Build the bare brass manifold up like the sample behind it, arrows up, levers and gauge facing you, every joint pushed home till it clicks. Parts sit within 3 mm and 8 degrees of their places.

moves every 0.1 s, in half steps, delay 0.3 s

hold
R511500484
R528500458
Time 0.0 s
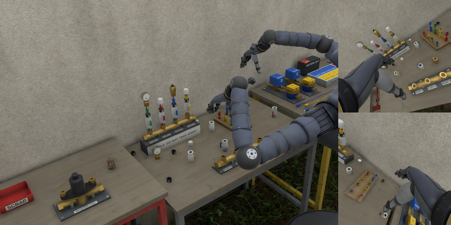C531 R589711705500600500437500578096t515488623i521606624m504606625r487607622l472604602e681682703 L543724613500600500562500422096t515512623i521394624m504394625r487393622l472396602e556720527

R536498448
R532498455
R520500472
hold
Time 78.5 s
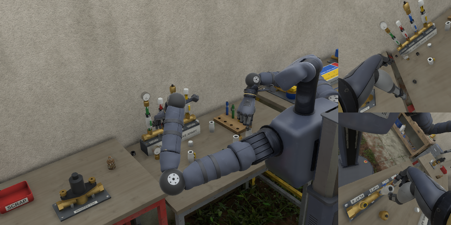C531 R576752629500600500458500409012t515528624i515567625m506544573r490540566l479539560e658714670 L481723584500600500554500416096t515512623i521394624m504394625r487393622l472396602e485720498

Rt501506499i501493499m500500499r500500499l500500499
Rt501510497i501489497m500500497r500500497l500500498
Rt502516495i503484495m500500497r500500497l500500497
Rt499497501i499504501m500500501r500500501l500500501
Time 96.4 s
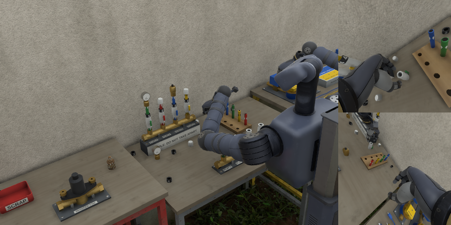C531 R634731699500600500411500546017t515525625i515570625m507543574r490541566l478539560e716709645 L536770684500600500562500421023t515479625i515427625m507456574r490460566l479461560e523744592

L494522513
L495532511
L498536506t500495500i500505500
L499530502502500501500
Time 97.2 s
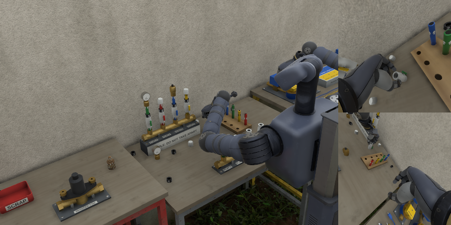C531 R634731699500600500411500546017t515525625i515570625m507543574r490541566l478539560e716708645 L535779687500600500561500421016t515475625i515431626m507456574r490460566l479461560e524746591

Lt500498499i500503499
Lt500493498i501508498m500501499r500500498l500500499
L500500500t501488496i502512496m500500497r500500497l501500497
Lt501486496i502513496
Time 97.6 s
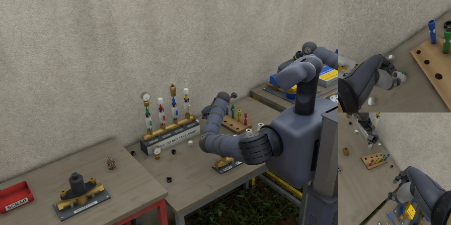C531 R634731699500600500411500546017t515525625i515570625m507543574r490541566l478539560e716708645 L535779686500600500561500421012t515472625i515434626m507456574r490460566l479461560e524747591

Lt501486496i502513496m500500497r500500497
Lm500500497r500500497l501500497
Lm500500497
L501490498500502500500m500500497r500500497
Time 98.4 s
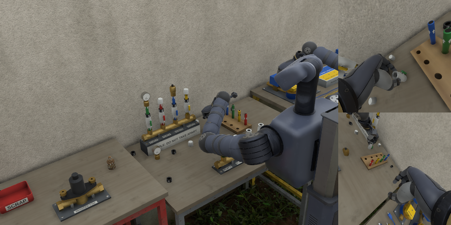C531 R634731700500600500411500546017t515525625i515570625m507543574r490541566l478539560e716708645 L535777686500600500560500420010t515471624i515435625m507456568r491460560l480461554e523746591

L506462419500554500500m500500497l500499499e429508434
L507466417500560500500
L508470419500562500500m500499498r499499499l500499499
L507474423501560498500
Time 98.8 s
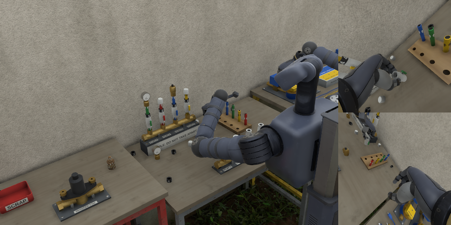C531 R634731699500600500411500546017t515525625i515570625m507543574r490541566l478539560e716708645 L536768673499600501534501406010t515471624i515435625m507456564r491460557l479460552e511747581

L507474425499560498500
L505476424498560499500r500498499l500499499
L507476425500562500500
L507476425501562498500
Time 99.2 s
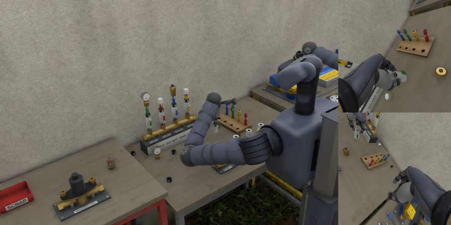C531 R634731700500600500411500546017t515525625i515570625m507543574r490541566l478539560e716708645 L537762656500600501490501400011t515471624i515435625m507455563r490459557l479459551e500748568

L507476425499560498500
L505478424499560498500
L505478423499560498500
L506476419499560498500
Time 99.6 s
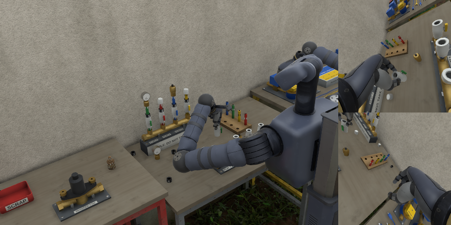C531 R634731699500600500411500546017t515525625i515570625m507543574r490541566l478539560e716708645 L539757641500600502448502414011t515471624i515435625m507455563r490457556l478458551e493746557

L508474413498560499500
L508476415500556500500
L507478425499546498500
L505484447499532498500
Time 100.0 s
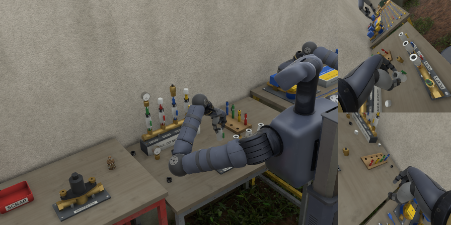C531 R634731699500600500411500546017t515525625i515570625m507543574r490541566l478539560e716708645 L540752623501600502417502445011t515471624i515435625m507455563r490457556l478458551e490744550

L501494475
L500500494498504499500
hold
hold
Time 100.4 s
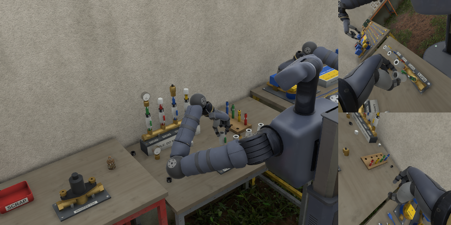C531 R634731699500600500411500546017t515525625i515570625m507543574r490541566l478539560e716708645 L541749612502600502406503466011t515471624i515435625m507455563r490457556l478458551e488743546

hold
L501506488
L504514478
L505516476
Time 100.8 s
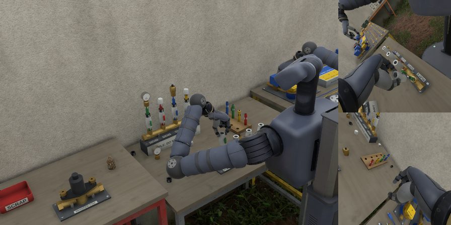C531 R634731699500600500411500546017t515525625i515570625m507543574r490541566l478539560e716708645 L541749612502600501406502466011t515471624i515435625m507455563r490457556l478458551e488743546

L501514482
L501516490
L501518498
L500518500
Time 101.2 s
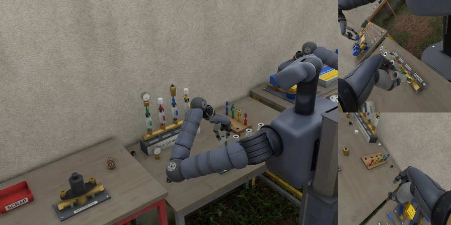C531 R634731699500600500411500546017t515525625i515570625m507543574r490541566l478539560e716708645 L542752607502600501406503466011t515471624i515435625m507455563r490457556l478458551e488745541

L500516500
L501510498499500502500
hold
hold
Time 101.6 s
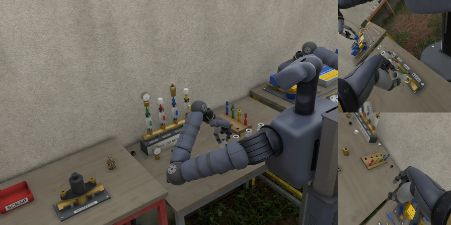C531 R634731699500600500411500546017t515525625i515570625m507543574r490541566l478539560e716708645 L542755607502600501406503466011t515471624i515435625m507455563r490457556l478458551e488746539

hold
L498512499t502483495i503517494
L498520499t502482495i503519494
L498522499
Lt501486496i502514496
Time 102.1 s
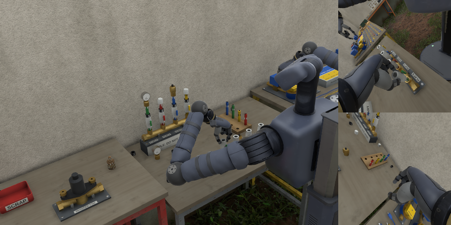C531 R634731699500600500411500546017t515525625i515570625m507543574r490541566l478539560e716708645 L542755607502600501406502466011t515471624i515435625m507455563r490457556l478458551e488746539

L500504500t501495499i501505499
L500496500t500501500i500499500
L500496500t500502500i500498500
L500494500t500503500i500497500
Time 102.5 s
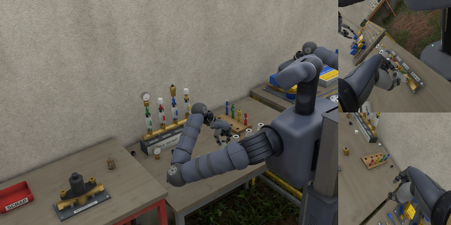C531 R634731699500600500411500546017t515525625i515570625m507543574r490541566l478539560e716708645 L542757607502600501406502466011t515471624i515436625m507455562r490457556l478458551e488747538

L500478500499500502500t500504500i500496500
L499464502t500505500i500495500m500501505r500502504l500502504
L501474502499500502500m500502507r500501504l500501503
Lm499502508r500502507l501502506
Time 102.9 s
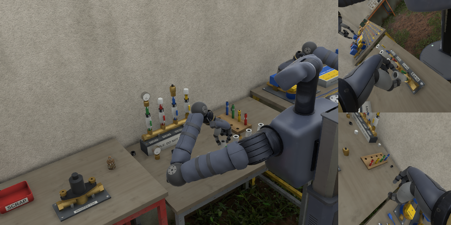C531 R634731699500600500411500546017t515525625i515570625m507543574r490541566l478539560e716708645 L542756607501600501406502466015t515474624i515433625m507455562r490457556l478458551e488746540

L500498500m499500506l500501502
Lt500495500i500504500m499500505r500501506l501501505
Lt500489500i500511500
Lt500495499i500504499r500500502
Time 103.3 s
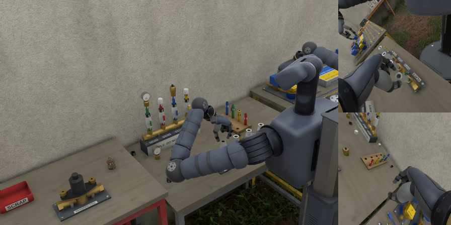C531 R634731700500600500411500546017t515525625i515570625m507543574r490541566l478539560e716708645 L542752607500600500406500466020t515478624i515428625m506457570r490459561l479460555e488744542

Lt500499500i500502500r500500501
Lt500497500i500504500m500499501l500500501
Lt500498501i500503501
Lt500496500i500505500
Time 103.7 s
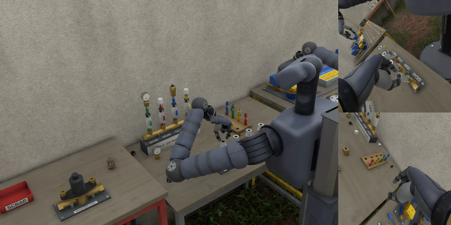C531 R634731699500600500411500546017t515525625i515570625m507543574r490541566l478539560e716708645 L542752607500600500406500466010t515471624i515435625m506457574r490460566l479461559e488744542

Lt500496499i500505499
L500502500t501489497i502512497m500500497r500500498l500500498
L500510500t500497499i500503499m500500499r500500499l500500499
L500518500t500493498i501507498m500500498r500500498l500500498
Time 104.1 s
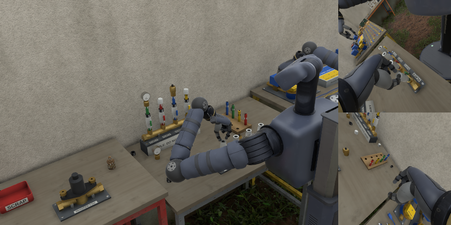C531 R634731699500600500411500546017t515525625i515570625m507543574r490541566l478539560e716708645 L542752607500600500406500466007t515469624i516438626m506456575r490460566l479461560e488744542

L501522498t499505502i499494502m500500502r500500501l500500501
L499526498i499494502
L498534499t499506502i498491502
L496540501t499508502i498490502
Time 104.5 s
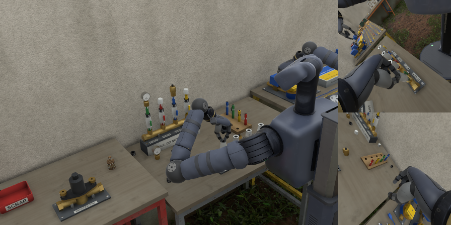C531 R634731699500600500411500546017t515525625i515570625m507543574r490541566l478539560e716708645 L542753607500600501406501466000t516463623i517446624m506456573r490460565l479461558e488745541

Li498490503
L498532501t499510503i498489503
Lt499512503i498488503
Lt499513504i498486504
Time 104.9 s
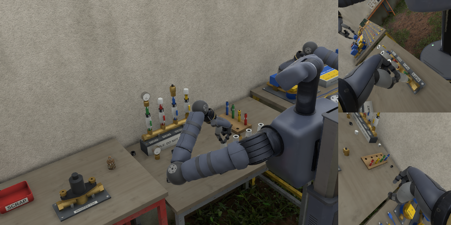C531 R635731699500600500411500546017t515525625i515570625m507543574r490541566l478539560e716708645 L542755607500600501406501466000t516461622i516444623m506456575r490460566l478461559e488746540

L496530501t499514504i498485504
R497500503 L498510501t498515504i497484504
L496492501t499521503i497479503
L496482499t499526501i498471501
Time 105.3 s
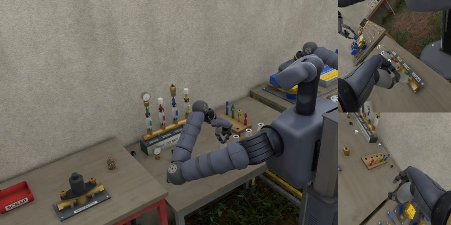C531 R635731699500600500411500546017t515525625i515570625m507543574r490541566l478539560e716708645 L542755607500600501406501466000t516461623i516445624m506456575r490460566l478461559e488746540

L501478496t501508499i500488499
L503484497t501499498i501501498
L501496498i501509499
L498514499t500496499
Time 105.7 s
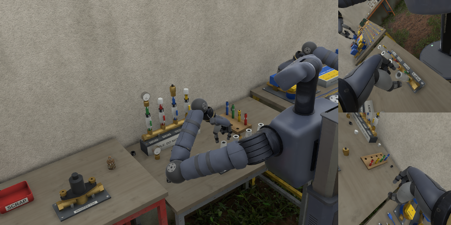C531 R634731700500600500411500546017t515525625i515570625m507543574r490541566l478539560e716708645 L541752607500600500406500466034t514486626i514418627m506456575r490460566l478461559e488744541

L500528500
L500532500
L500530500
L500518500
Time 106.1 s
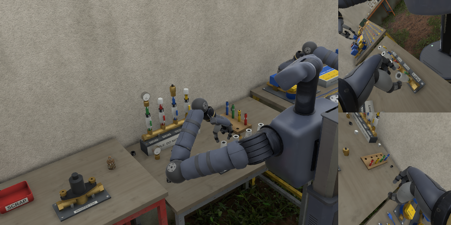C531 R634731700500600500411500546017t515525625i515570625m507543574r490541566l478539560e716708645 L542754607500600500406500466023t515480624i515426626m506456575r490460566l478461559e488745540

L500508500
hold
Lt500498500i500505499
Lt500497500
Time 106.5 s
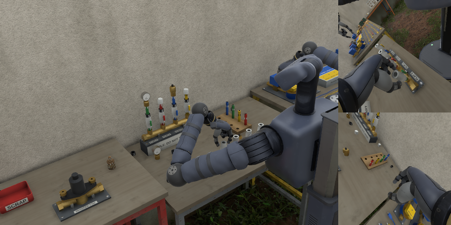C531 R634731699500600500411500546017t515525625i515570625m507543574r490541566l478539560e716708645 L542758607500600500406500466023t515480624i515426626m506456575r490460566l478461559e489747539

Lt500497500i500504500
Lt500501500i500500501
Lt500494499i500506499m500500499r500500499l500500499
Lt500498500i500501500m500500499r499500500l501500500
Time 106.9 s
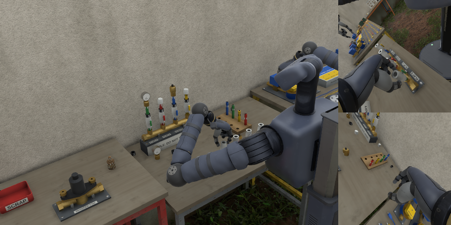C531 R634731699500600500411500546017t515525625i515570625m507543574r490541566l478539560e716708645 L542758607500600500406500466019t515477624i515430625m506456575r490460566l478461559e489747539

Lt500494499i500507498r500500499
Lt501490498i502513497m500500497r500500497l500500498
Lt502482495i503521494l500500497
Lt502481494i503521493m500500497r500500497
L501500498500502500500t502480494i503522493m500500497r500500497l501499498
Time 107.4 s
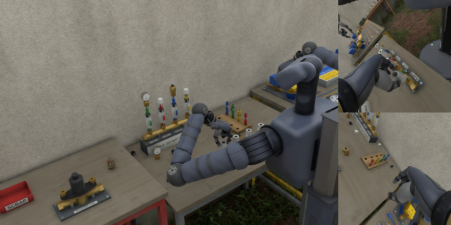C531 R634731699500600500411500546017t515525625i515570625m507543574r490541566l478539560e716708645 L542758607500600500406500466013t515473624i515433625m506456573r490460565l479461559e489747539

L499500498500512500500i503522492m500500497r500500497l501499498
L498498499500522500500m500500497l501499498
L498500499498528499500m500500497r500500497l500500498
L500500500500528500500t501480493m500500497l500500498
